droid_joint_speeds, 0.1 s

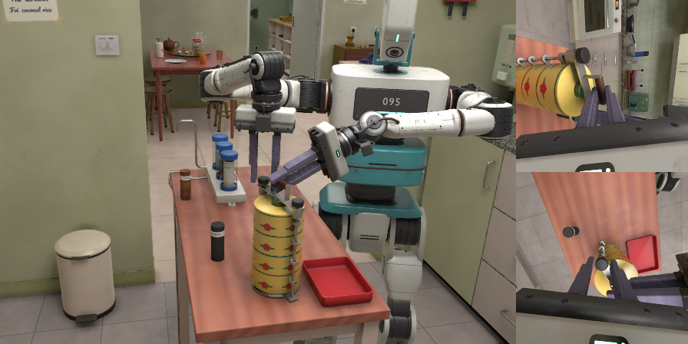R joints 105 55 -84 90 99 -108 -138, 474 -329 255, 0 0 -100, 9 100 0, 35. L joints 96 -3 -94 79 59 -28 -45, 527 -298 265, 41 -81 -43, 24 -35 90, 15. Torso joints 388. Base. Camera 1557 -257 682, -93 -7 -36, -9 100 3

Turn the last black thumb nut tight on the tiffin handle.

[-0.05, -0.01, 0.06, -0.02, -0.01, -0.03, -0.86, 0.84, 0.00, 0.00, 0.00, 0.00, 0.00, 0.00, 0.00, 0.92, -0.001, 0.000, 0.000, 0.00]
